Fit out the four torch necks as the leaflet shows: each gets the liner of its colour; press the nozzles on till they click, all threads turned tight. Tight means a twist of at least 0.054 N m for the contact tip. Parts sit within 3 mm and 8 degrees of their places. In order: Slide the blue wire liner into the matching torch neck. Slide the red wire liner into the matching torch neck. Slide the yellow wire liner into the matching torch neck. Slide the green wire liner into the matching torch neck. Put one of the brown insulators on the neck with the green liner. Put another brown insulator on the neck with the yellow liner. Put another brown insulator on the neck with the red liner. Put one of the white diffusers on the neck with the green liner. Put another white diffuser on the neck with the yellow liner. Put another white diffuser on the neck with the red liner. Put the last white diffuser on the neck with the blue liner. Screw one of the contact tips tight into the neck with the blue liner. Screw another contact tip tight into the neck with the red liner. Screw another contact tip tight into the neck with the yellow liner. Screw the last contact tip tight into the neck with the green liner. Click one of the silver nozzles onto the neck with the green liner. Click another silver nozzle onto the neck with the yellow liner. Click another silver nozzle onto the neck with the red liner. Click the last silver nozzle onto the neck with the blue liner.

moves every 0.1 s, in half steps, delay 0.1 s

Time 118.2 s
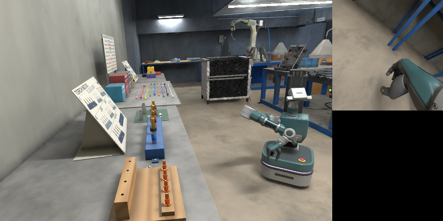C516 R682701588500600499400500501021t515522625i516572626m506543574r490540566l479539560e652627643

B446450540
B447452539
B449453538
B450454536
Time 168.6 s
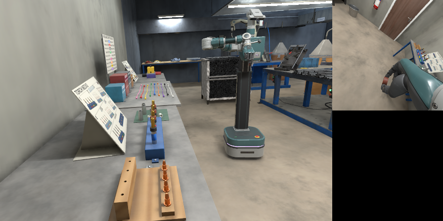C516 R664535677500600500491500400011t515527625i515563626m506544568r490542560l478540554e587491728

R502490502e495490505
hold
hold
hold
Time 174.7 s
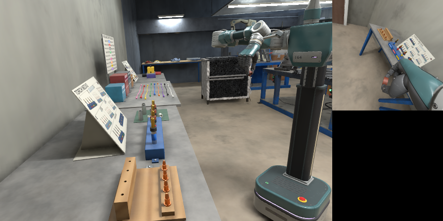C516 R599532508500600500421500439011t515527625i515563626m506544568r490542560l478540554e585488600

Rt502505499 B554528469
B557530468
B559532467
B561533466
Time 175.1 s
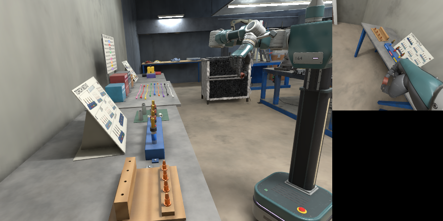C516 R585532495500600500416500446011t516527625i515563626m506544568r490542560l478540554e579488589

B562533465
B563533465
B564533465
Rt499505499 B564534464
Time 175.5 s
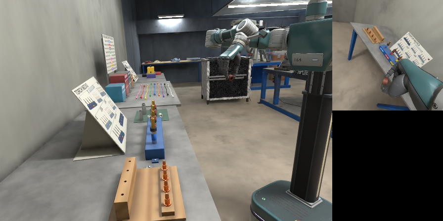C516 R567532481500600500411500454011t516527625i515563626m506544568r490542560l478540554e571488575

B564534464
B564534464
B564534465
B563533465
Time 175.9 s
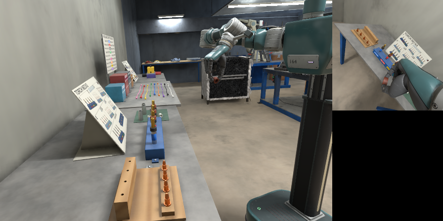C516 R548532469500600500407500463011t515528625i515563626m506544568r490542560l478540554e561488562

B561532466
B559531467
B557531468
B555530469
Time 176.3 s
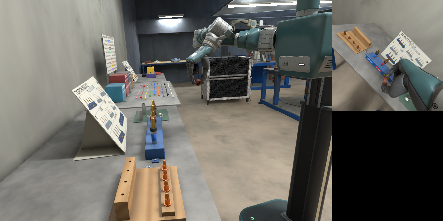C516 R529532459500600500404500472011t515528625i515563626m506544568r490542560l478540554e550488551

B553528470
B550527472
B547525474
B543523476
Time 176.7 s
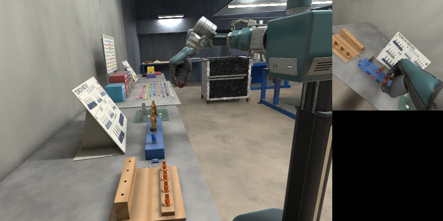C516 R511532452500600500402500480011t515528625i515563626m506544568r490542560l478540554e540488542

B539521478
B535519480
B531517482
B527515485
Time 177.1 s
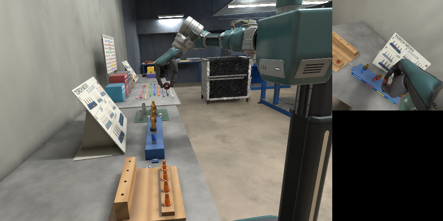C516 R498532448500600500401500486011t515528625i515563626m506544568r490542560l478540554e532488535

B523513487
B518511490
B513508492
B509505495
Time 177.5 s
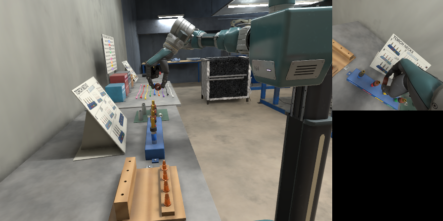C516 R490532446500600500401500489011t515528625i515563626m506544568r490542560l478540554e527488532

hold
hold
hold
hold
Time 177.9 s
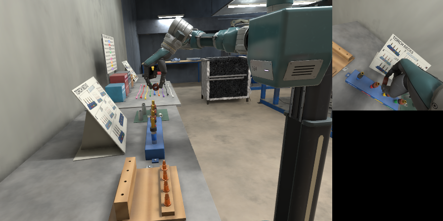C516 R489532446500600500400500490011t515528625i515563626m506544568r490542560l478540554e525488531

hold
hold
hold
hold
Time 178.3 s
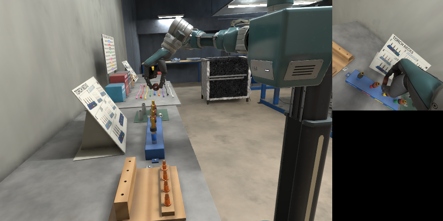C516 R489532446500600500400500490011t515528625i515563626m506544568r490542560l478540554e525488531

R502488498
R504478503500502500500
R503484523500506500500t501505499
R502500547498510500500
R500518575496516499500
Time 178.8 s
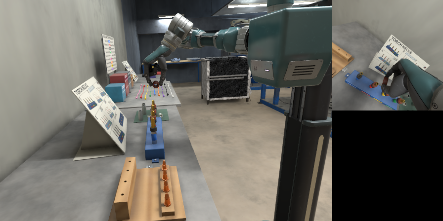C516 R489530447500600500400500492011t515528625i515563626m506544568r490542560l478540554e526487532

R501530595494524501500
R502542607492532501500
R503546609492536501500
R501550609490540501500
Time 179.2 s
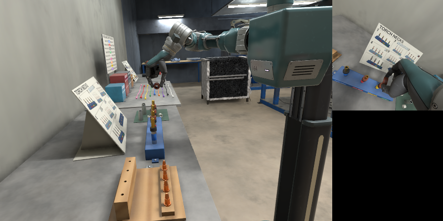C516 R489535465499600496400500507011t515527625i515563626m506544568r490542560l478540554e541492544

R501550609490542503500
R501550611489546505500
R503548611491548505500
R503550609491550505500
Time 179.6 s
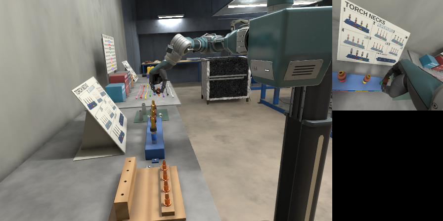C516 R489545488496599489407500535011t515527625i515563626m506544568r490542560l478540554e561496553

R501550609489550507500
R501550609489550509500
R503550609491550509500
R503550609493550509500
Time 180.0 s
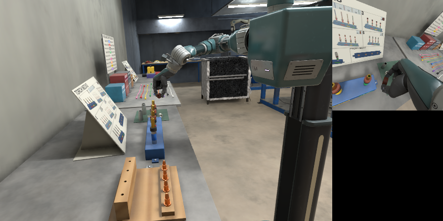C516 R489555510487598484424500565011t515527625i515563626m506544568r490542560l478540554e575495556

R504550607495548509500
R504550607495546509500
R504550607495544509500
R503550609497542510500
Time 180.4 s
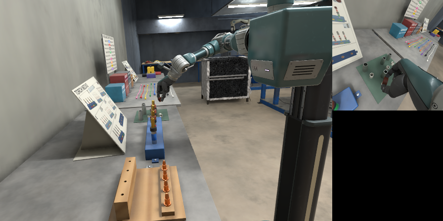C516 R489566532476596486450500586011t515527625i515563626m506544568r490542560l478540554e582494557

R504552607497540508500
R502552601499534508500
R502552593499530508500
R502548573499522506500t501507498
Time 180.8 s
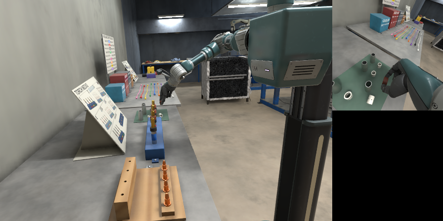C516 R489576554467594491475500597011t515527625i515563626m506544568r490542560l478540554e581494557

R501542551499514504500i501494498m500500499r500500499l501501499
R503534523t500508498i501492498
R503526506t500505499i501494499
R502516498502502500500
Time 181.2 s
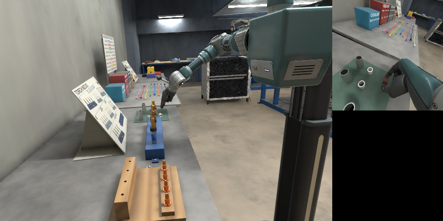C516 R488585566464593494485500599010t516528624i515563625m506544567r490542560l479541554e578496556

Rm500500501l500500501
R500500498r500500501
R502498498
hold
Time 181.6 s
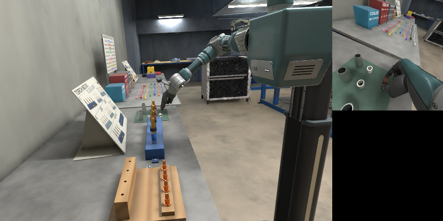C516 R488588566464593495486500599011t515528624i515563626m506544568r490542560l479541554e577496556

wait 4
R504498497
hold
hold
hold
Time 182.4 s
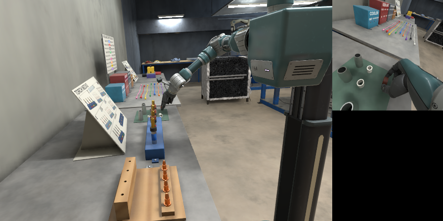C516 R489588566464593495486500599011t515528624i515563626m506544568r490542560l479541555e577496556

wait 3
R502500498
R502504498
R502506498
R500508498
R500506498
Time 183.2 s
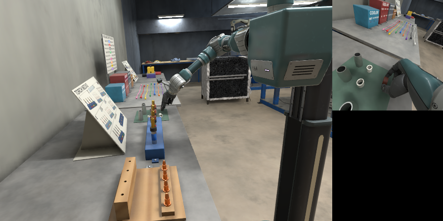C516 R489589566464593495486500599011t515528624i515563626m506544568r490542560l479541555e576497556

R502506498
hold
R502502498
R502498498
hold
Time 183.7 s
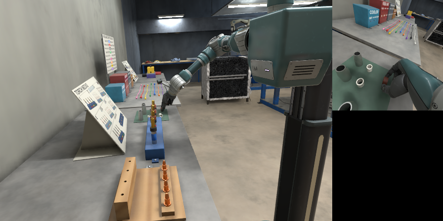C516 R489590566464593495486499599011t516528624i515563626m506544568r490542560l479541555e576497556

hold
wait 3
Rt500503499i500497499
Rt500501500i500499500
Rt500499500i500501500
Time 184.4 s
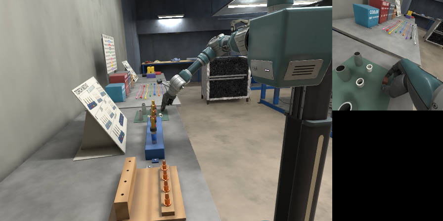C516 R489590566464593495486500599011t516528624i515563626m506544568r490542560l479541555e576497556

Rt500498500i500502500
Rt500498500i500502500
Rt500497500i500503500
Rt500495500i500507500m500500502r500500502l500500501
